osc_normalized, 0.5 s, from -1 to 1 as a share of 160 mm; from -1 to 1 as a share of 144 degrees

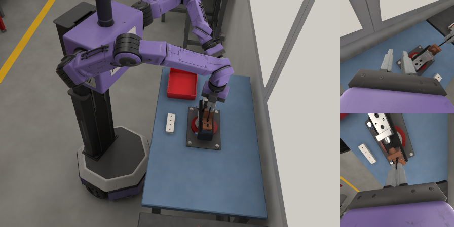R 574 -20 1070, 0 1 -100, 99 16 0, 4. L 537 205 1080, 76 -29 -58, -36 -93 0, 26. Base. Camera 761 -841 1980, -26 59 -76, 87 48 7

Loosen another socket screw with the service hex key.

[0.006, 0.002, -0.036, -0.001, -0.001, 0.160, 0.99, 0.000, 0.000, 0.000, 0.000, 0.000, 0.000, 0.45, 0.000, 0.000, 0.000]
